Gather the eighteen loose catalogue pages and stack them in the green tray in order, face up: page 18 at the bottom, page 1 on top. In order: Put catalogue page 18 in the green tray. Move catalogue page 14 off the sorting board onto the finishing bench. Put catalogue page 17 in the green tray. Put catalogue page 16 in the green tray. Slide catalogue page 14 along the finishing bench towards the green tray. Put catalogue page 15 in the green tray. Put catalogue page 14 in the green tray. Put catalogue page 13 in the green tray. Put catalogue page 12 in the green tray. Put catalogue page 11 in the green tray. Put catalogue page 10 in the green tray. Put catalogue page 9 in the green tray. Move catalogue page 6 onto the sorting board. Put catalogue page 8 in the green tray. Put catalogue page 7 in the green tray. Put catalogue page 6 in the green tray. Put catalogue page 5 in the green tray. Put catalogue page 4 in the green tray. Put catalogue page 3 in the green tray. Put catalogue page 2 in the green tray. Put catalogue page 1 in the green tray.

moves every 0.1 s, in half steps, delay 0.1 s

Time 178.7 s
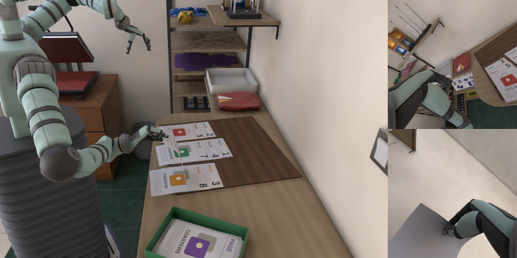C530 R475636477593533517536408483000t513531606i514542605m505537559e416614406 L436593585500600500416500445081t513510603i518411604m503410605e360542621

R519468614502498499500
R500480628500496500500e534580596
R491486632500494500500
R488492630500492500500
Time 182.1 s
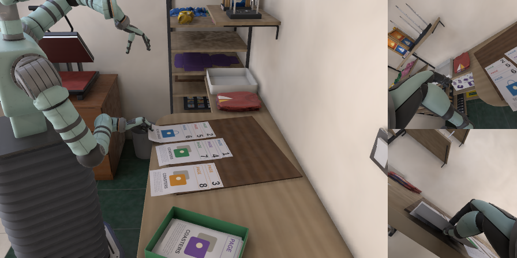C530 R448676554570569518571430494000t512532606i514543605m505537558e407654473 L436593585500600500416500445081t513510603i518411604m503410605e360542621

R497494499t501483499i499520500m500500504
R479488494m500500502
R447480486m500500501
R443476468t500497500
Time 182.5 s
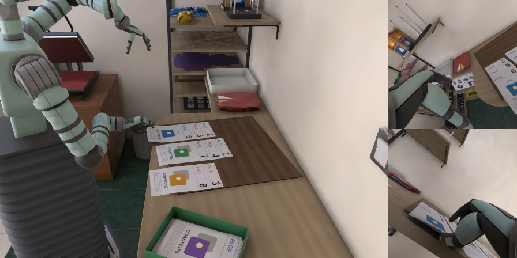C530 R445674553569570518572430494020t513517604i513562606m505537562e406655472 L436593585500600500416500445081t513510603i518411604m503410605e360542621

R465476446
R504482429499500498500e510496434
R542488423500498494500e544482422
R568492414502496493500e562468414
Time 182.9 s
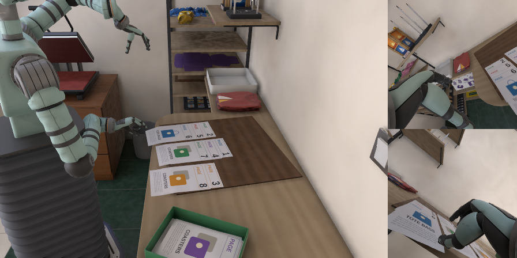C530 R443670538570568519570429495023t513515605i513563606m505537562e404655457 L435593585500600500416500445081t513510603i518411604m503410605e360542621

R580494406502496493500e570452405
R583494401e570438405
R583494401501498496500
R581496401501496497500
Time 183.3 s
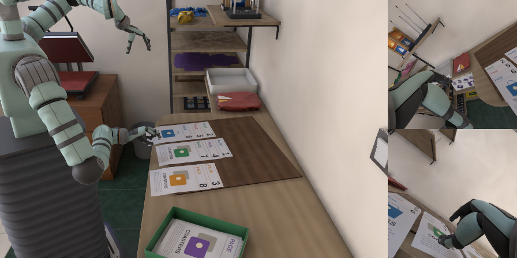C530 R459669519572566522568427496023t513515605i513563606m505537562e416646440 L436593585500600500416500445081t513510603i518411604m503410605e360542621

R583496401499496498500
R583498401498496501500
R583500401499496503500
R580502404499496504500
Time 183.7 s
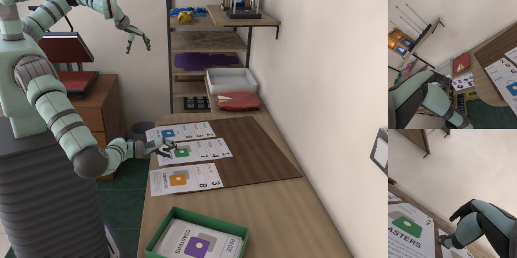C530 R478670497571566525568427499023t513515605i513563606m505537562e427626423 L436593585500600500416500445081t513510603i518411604m503410605e360542621

R571506415497498505500
R557510431496498506500e516450484
R542512448498498507500
R523516469498500507500
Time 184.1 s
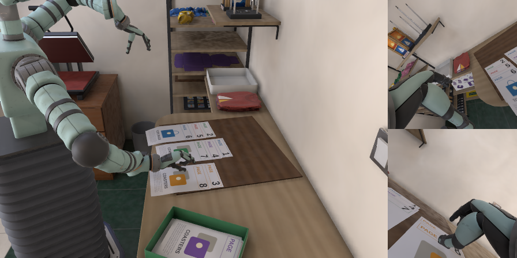C530 R493672480567569526571430502023t513515605i513563606m505537562e431611415 L436593585500600500416500445081t513510603i518411604m503410605e360542621

R507520489
R498516501
R494508502
R487502498
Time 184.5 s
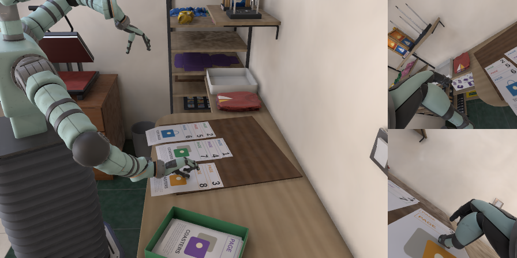C530 R495676477566571525573431502021t513516604i513563606m505537562e432610415 L436593585500600500416500445081t513510603i518411604m503410605e359542621

R473498494
R455498492t499497500
R442498490t499496500
R448488490
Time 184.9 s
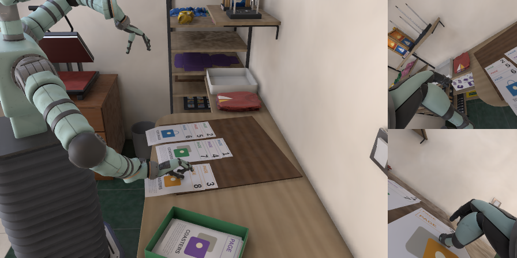C530 R488677476566571525573432502020t513518604i513563606m505537562e430610414 L436593585500600500416500445081t513510603i518411604m503410605e360542621

R468474494t499495501
R463472496501504496500t500498501
R430484492503510491500t500501500
R403494488504514486500
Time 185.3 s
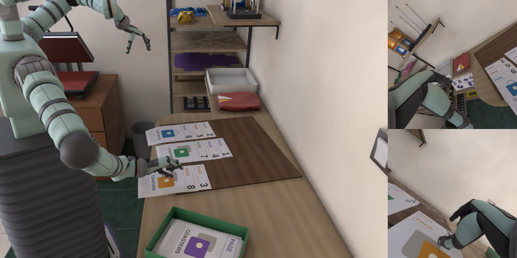C530 R479673474568570524572430500024t512513605i513563606m505537562e427608410 L436593585500600500416500445081t513510603i518411604m503410605e359542621

R396498486504518486500
R396498486504518486500
R396498486504516486500
R408512488503512489500e425550497
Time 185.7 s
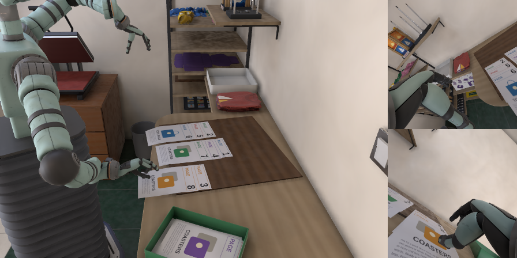C530 R457672470577562516564424490023t513515604i513563606m505537562e414618406 L436593585500600500416500445081t513510603i518411604m503410605e359542621

R431534489e446542508
R460548494499502498500e468534513
R491554499
R521542506
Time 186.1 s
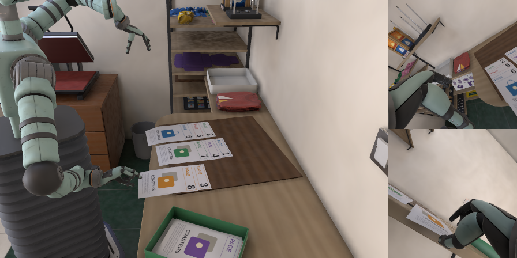C530 R445681468580559513560421486023t513515604i513563606m505537562e401627407 L436593585500600500416500445081t513510603i518411604m503410605e360542621

R544516511
R542500511
R521496506500500500500
hold
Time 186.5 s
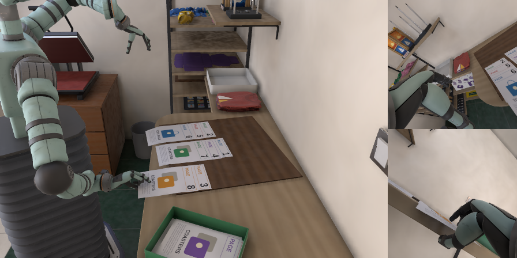C530 R453685470580559513560421487023t513515604i513563606m505537562e405630411 L436593585500600500416500445081t513510603i518411604m503410605e360542621

hold
hold
hold
R498492501t500503500i500496500
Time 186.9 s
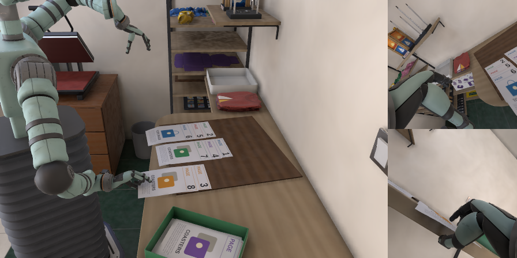C530 R453685470580559513560421486023t513515604i513563606m505537562e406630411 L436593585500600500416500445081t513510603i518411604m503410605e360542621

R498486501500502500500t500505500i500494500
R496478501i500494500
R496472499t500504500i500494500
R496472499t500504500i500494500
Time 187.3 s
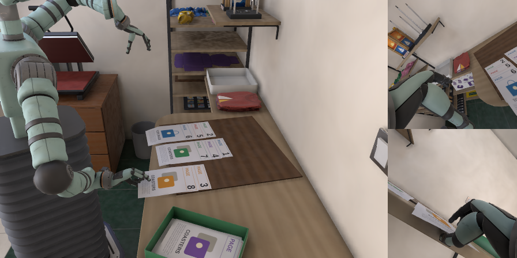C530 R453682470580559513560422486016t513519605i513558606m505537562e406629410 L436593585500600500416500445081t513510603i518411604m503410605e360542621

R494474500t500504500i500494500
R496476499t500505500i500494500
R496480501t500505500i501493500
R496484501t500505500i501493500
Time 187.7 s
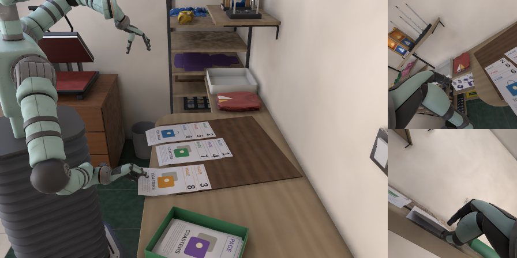C530 R452677470580559513560422486007t513524605i513551606m505537562e406626408 L436593585500600500416500445081t513510603i518411604m503410605e360542621

R496486499t500505500i501493500
R496488499t500505500i501493499
R496490499t500505500i501493498
R498490501t500505500
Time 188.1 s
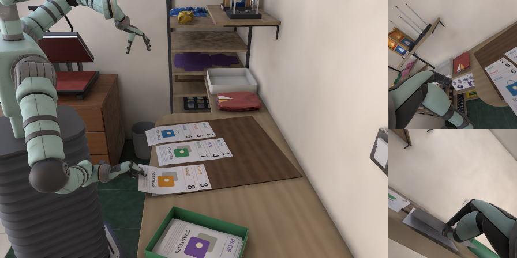C530 R452675470580559513560421486000t513530605i514542605m505537562e405625407 L436593585500600500416500445081t513510603i518411604m503410605e360542621

R498484501t499506500e508492499
R503468501501500496500t499507500
R511448503501500491500t500508499
R523428505502500487500
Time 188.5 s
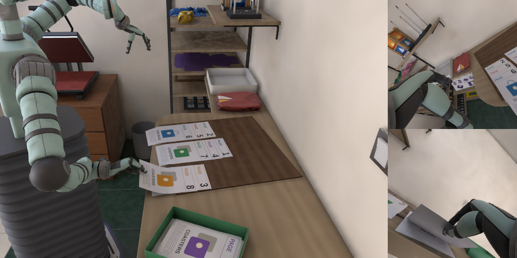C530 R453670470581557513559420486000t512532606i514543606m505537562e407623406 L436593585500600500416500445081t513510603i518411604m503410605e360542621

R532414506503500484500t501508497i501494498m500500498
R542412507503500484500
R554416510501500485500m500500497
R562420509502500487500e549454503
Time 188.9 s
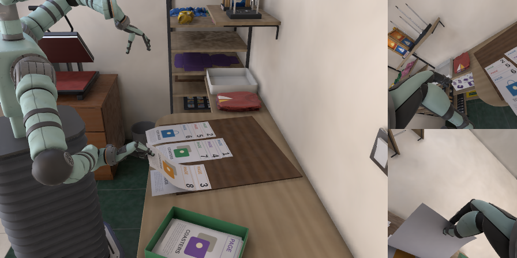C530 R462652471586548514550415484000t512532606i514543606m505537560e411616404 L436593585500600500416500445081t513510603i518411604m503410605e360542621

R567424505503500489500
R573430493501500491500m500500499
R578434476500500494500
R569434448501504496500
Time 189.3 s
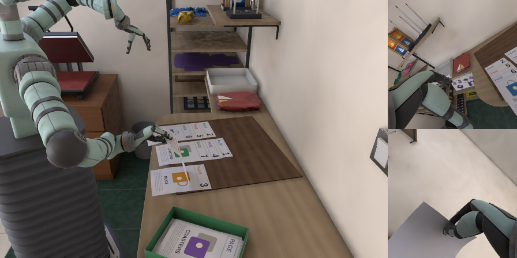C530 R478636471590542515544412483000t512532605i514543606m505537559e422604405 L436593585500600500416500445081t513510603i518411604m503410605e360542621

R554436421499510498500
R542444404499516498500
R534452394499522498500t501507498
R532462388500526500500
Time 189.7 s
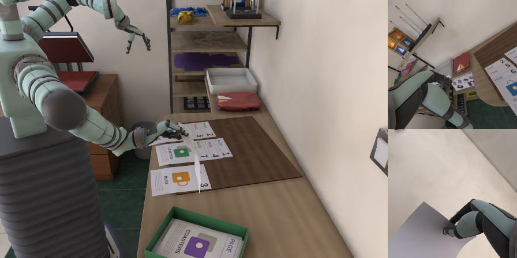C530 R492622449591540505541411479000t512532605i514543606m505537558e426572405 L436593585500600500416500445081t513510603i518411604m503410605e359542621

R534472387500528500500
R533484390501530502500
R531494391502532506500
R529496396502534512500
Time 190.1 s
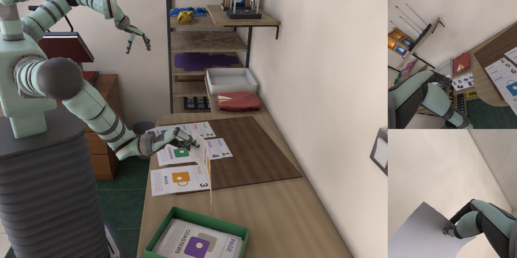C530 R499618428590542489537412471000t512532605i514543606m505537558e425561408 L436593585500600500416500445081t513510603i518411604m503410605e359542621

R527498403503532514500
R527500405501524510500
R530504406501516508500
R529512415
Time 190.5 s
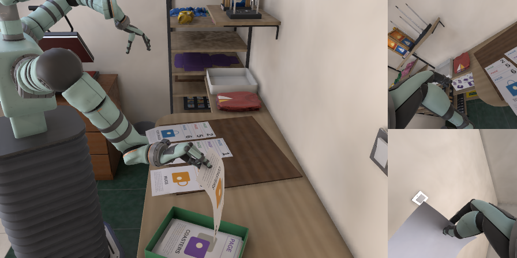C530 R506619406583549473538415463000t512532605i514543606m505537558e425556410 L436593585500600500416500445081t513510603i518411604m503410605e359542621

R523518431501504502500
R512514460
hold
R496498499
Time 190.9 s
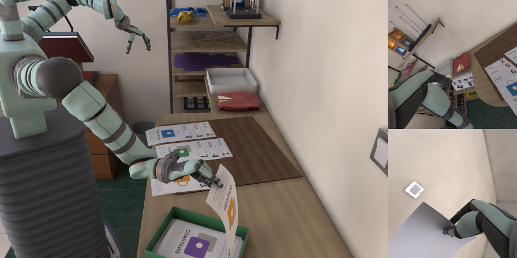C530 R512622394582550471538416461000t512532605i514543606m505537558e425560408 L436593585500600500416500445081t513510603i518411604m503410605e359542621

hold
hold
hold
hold
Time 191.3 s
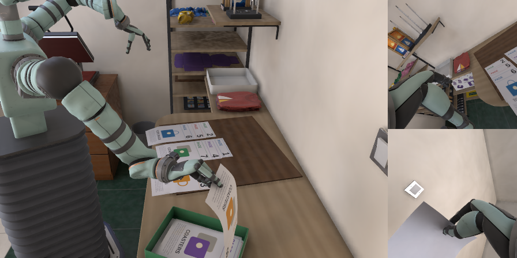C530 R511622394581550471538416461000t512532605i514543606m505537558e425561408 L436593585500600500416500445081t513510603i518411604m503410605e359542621

hold
hold
hold
hold
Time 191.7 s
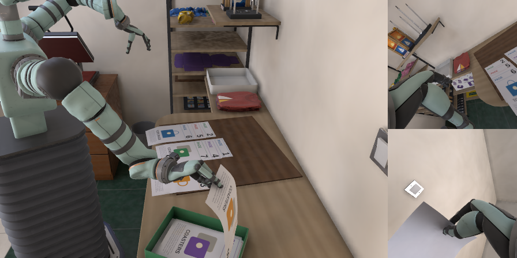C530 R511622394581550471538416461000t512532605i514543606m505537558e425561408 L436593585500600500416500445081t513510603i518411604m503410605e359542621

R496542501
R489586506
R458576518
R426546531
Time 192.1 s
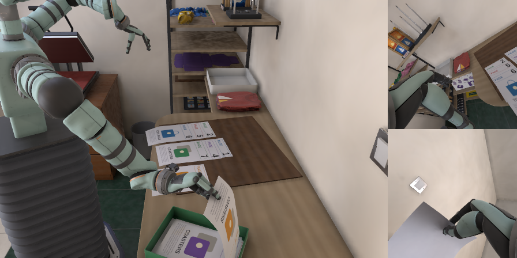C530 R508636395581550471538416461000t512532605i514543606m505537558e424573404 L436593585500600500416500445081t513510603i518411604m503410605e359542621

R413538537
R413544537501500502500
R425556533502500506500
R437572525504500511500
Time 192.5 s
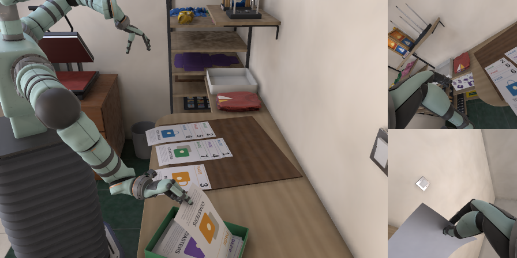C530 R492645402581551471539417461000t512532605i514543606m505537558e423576403 L436593585500600500416500445081t513510603i518411604m503410605e359542621

R457584516507500521500
R478586509511500526500
R489572506509500522500
R493550504506500517500
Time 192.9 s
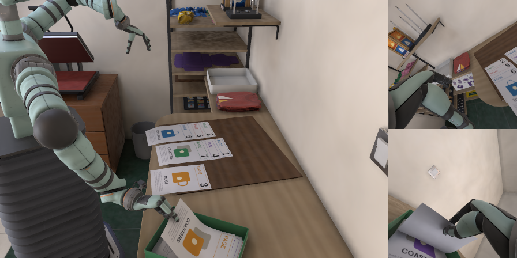C530 R484664406572565474551426456000t512532605i514543606m505537558e420587401 L436593585500600500416500445081t513510603i518411604m503410605e360542621

R494524502503500509500
R496504499501500504500
hold
hold
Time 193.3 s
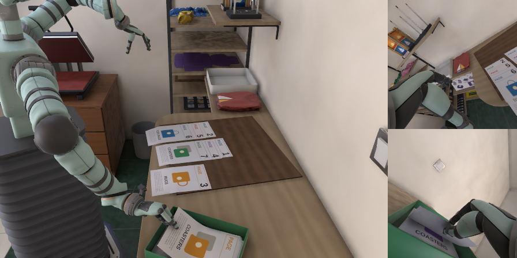C530 R483670406568569475555430455000t512532605i514543606m505537558e420591401 L436593585500600500416500445081t513510603i518411604m503410605e359542621

R498496501
hold
R498494501t500505499i500496499
Rt500496500i499506501m500500502
R496494501t500486499i498517500m500500503
R496492501t501483499i499520500m500500504
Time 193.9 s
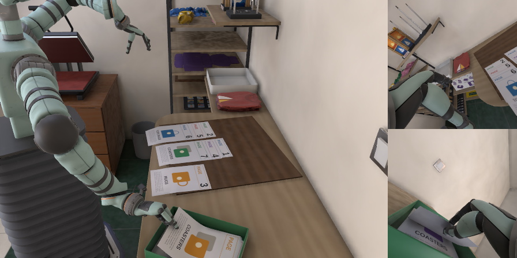C530 R484669406568570475556430455000t512532606i514544606m505537559e420591401 L436593585500600500416500445081t513510603i518411604m503410605e359542621

R479486507
R447480518i500508499
R437476538t500497500e499484498
R447476557e505498503
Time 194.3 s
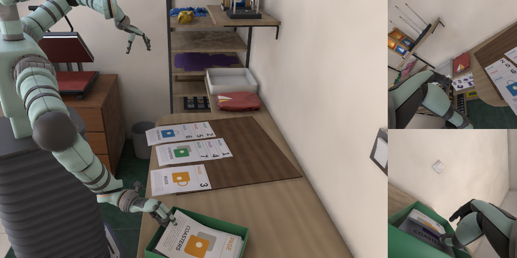C530 R478667408567570476556430455021t513516605i513563606m505537562e419588400 L436593585500600500416500445081t513510603i518411604m503410605e359542621

R472482575500496500500
R497490587500488500500
R513492597500482500500
R519494608500478500500
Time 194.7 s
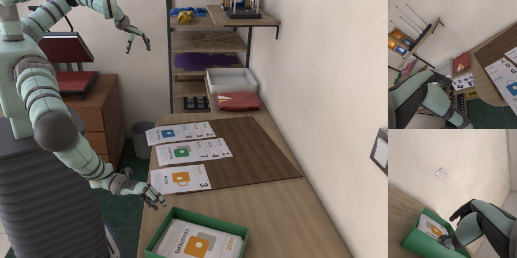C530 R472664423568570478558430457023t513515605i513563605m505537563e420590401 L436593585500600500416500445081t513510603i518411604m503410605e359542621

R519494614502476499500
R519494616502474499500
R519494616500474500500
R518496616500476500500
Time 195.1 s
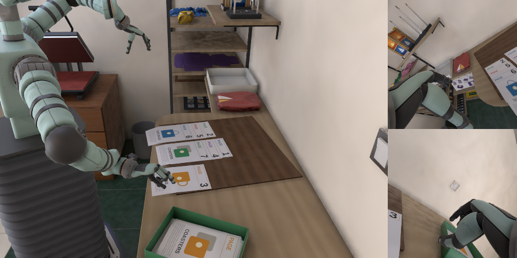C530 R477663448571570490564431467023t513515605i513563605m505537563e423601404 L436593585500600500416500445081t513510603i518411604m503410605e359542621

R518496618502476499500
R520496618502474499500e528546546
R519498616500474500500e530540551
R519500616500474500500
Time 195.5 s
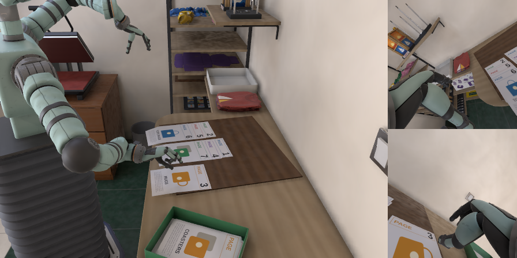C530 R481663474571570503569431479023t513515605i513563605m505537563e427614413 L436593585500600500416500445081t513510603i518411604m503410605e360542621

R519510614501476502500
R518524612501476502500
R516532606500476500500
R515532596501480502500
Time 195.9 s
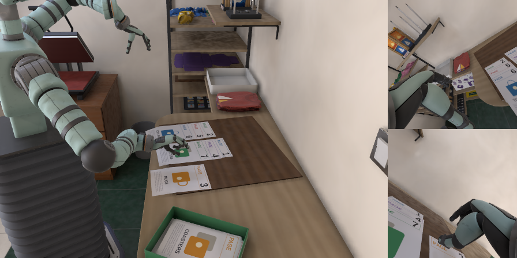C530 R486666500569570515572431492023t513515605i513563605m505537563e433624427 L436593585500600500416500445081t513510603i518411604m503410605e360542621

R513526578501482502500
R509518558503486501500
R504516537502492499500
R499520515500496500500
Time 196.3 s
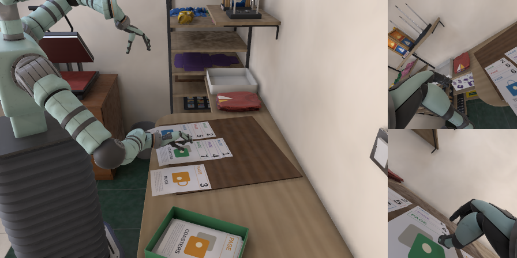C530 R490673518567571524573431501023t513515605i513563605m505537563e435630439 L436593585500600500416500445081t513510603i518411604m503410605e360542621

R497516503
R496508499
R484502497
R465500490
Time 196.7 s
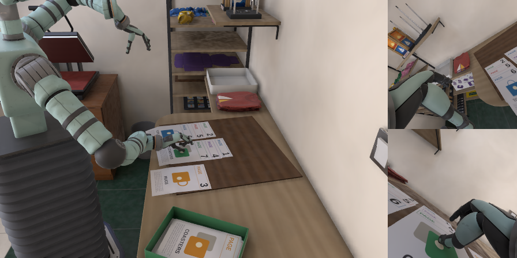C530 R489676520566571525572431502021t513516605i513563605m505537563e434632440 L436593585500600500416500445081t513510603i518411604m503410605e360542621

R443498487e485506482
R425498483t499497500
R432490485
R461474492t499496500
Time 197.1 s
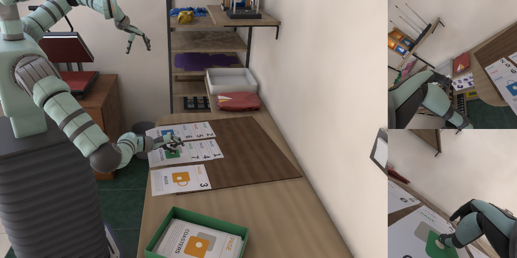C530 R478677517566571525573431502020t513517604i513563605m505537563e431633437 L436593585500600500416500445081t513510603i518411604m503410605e360542621

R466472494501502497500t500498500
R444484491503508491500t500501500
R427494489504512486500t500501500
R418498487504514486500
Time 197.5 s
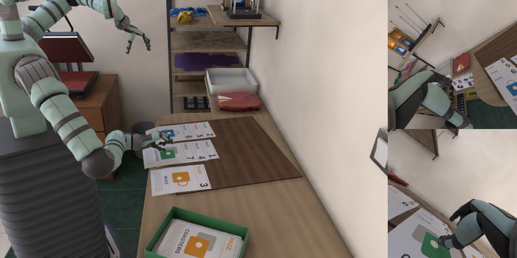C530 R466672515570568523570428499023t513515604i513563605m505537563e422639434 L436593585500600500416500445081t513510603i518411604m503410605e360542621

R416498488504514486500
R418498487504512486500
R427512489503508489500e434532505
R440534490e454520507
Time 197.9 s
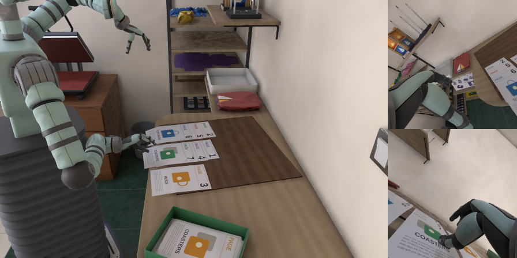C530 R449672512578560518562422490023t513515604i513563605m505537563e405648434 L436593585500600500416500445081t513510603i518411604m503410605e360542621

R464550493e474514511
R493554498e495510516
R520542504e518504522
R543518509e536496520
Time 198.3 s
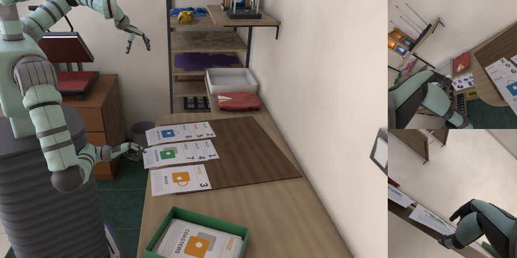C530 R443682511579558518560421490023t513515604i513563605m505537563e402650436 L436593585500600500416500445081t513510603i518411604m503410605e360542621

R543500509e534492514
R521496506
hold
R497496499500502500500
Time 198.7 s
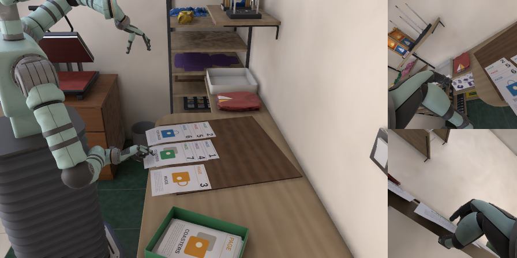C530 R451685513579559518561421490023t513515604i513563605m505537563e408649439 L436593585500600500416500445081t513510603i518411604m503410605e360542621

hold
hold
R500494500t500505500i500495500
R502488499
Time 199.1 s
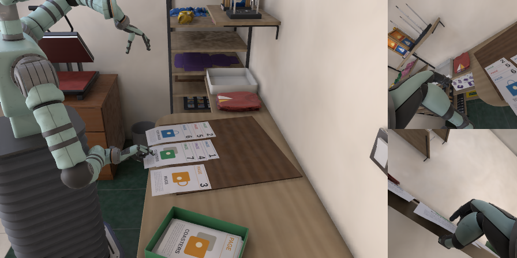C530 R451685512579559517561421489022t513515604i513563605m505537563e408649439 L436593585500600500416500445081t513510603i518411604m503410605e360542621

R499480498t500505500i500495500
R496472499t500504500i500495500
R496470499t500504500i500495500
R496472499t500504500i500494500
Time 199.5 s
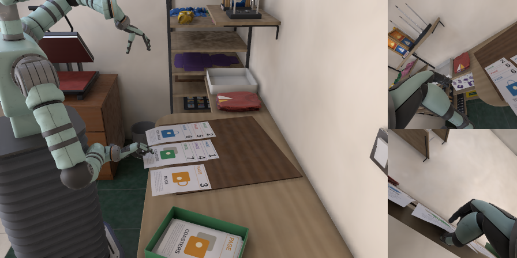C530 R451680512579559517561421489013t513521605i513557606m505537563e408648437 L436593585500600500416500445081t513510603i518411604m503410605e360542621

R496478499t500505500i500494500
R497482499i500494500
R497484499t500505500i501494500
R496488499t500505500i501494500
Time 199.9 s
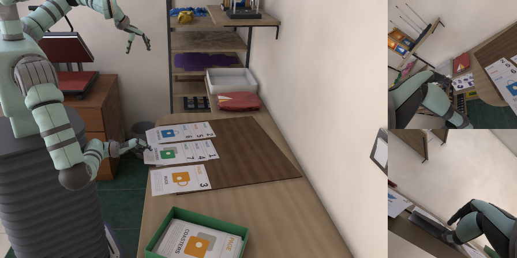C530 R450676512579559517561421489005t513526605i513550606m505537563e407648436 L436593585500600500416500445081t513510603i518411604m503410605e360542621

R496490499t500505500i501494500
R496490499t500505500i501494499
R498488501t500505500i501494499
R500484500t500505500i501495498
